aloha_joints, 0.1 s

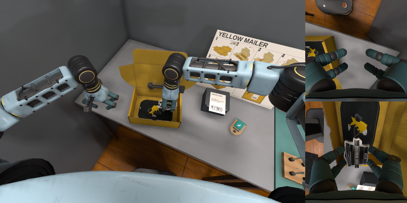R joints 80 20 -100 91 81 -77 73, 444 -31 923, -2 0 -100, 100 -1 -2, 52, tips 19 -33 131, 19 35 131, -19 35 131, -19 -33 131. L joints 31 58 -45 119 62 -96 -43, 395 250 936, 0 0 -100, 3 100 0, 36, tips 19 26 110, 19 -26 110, -19 -26 111, -19 26 111. Torso joints 782. Base. Head 6 59. Camera 121 8 1466, 51 5 -86, 10 -99 0
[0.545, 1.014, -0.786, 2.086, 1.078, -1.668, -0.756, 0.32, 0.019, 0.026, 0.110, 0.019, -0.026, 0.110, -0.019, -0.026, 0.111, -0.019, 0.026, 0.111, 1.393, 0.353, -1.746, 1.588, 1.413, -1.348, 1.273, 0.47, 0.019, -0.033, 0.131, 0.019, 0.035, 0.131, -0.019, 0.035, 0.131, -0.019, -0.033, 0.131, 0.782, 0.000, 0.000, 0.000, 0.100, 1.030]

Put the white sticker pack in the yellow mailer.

[0.542, 1.014, -0.786, 2.084, 1.077, -1.663, -0.758, 0.32, 0.019, 0.028, 0.110, 0.019, -0.026, 0.111, -0.019, -0.027, 0.111, -0.019, 0.027, 0.110, 1.375, 0.103, -1.739, 1.350, 1.432, -1.345, 1.285, 0.33, 0.019, -0.023, 0.129, 0.019, 0.020, 0.128, -0.019, 0.019, 0.128, -0.019, -0.019, 0.129, 0.784, 0.000, 0.000, 0.000, 0.103, 1.029]
